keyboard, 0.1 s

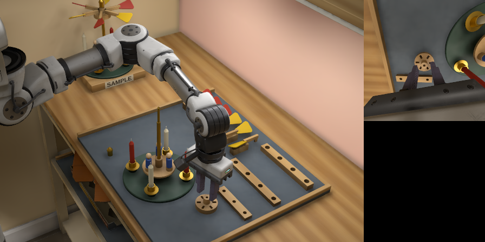R 83 907 907, 0 100 -1, -73 0 68, 31. Base. Camera 973, 1 60 80, 100 -2 0

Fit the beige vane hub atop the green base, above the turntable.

> d1 f8
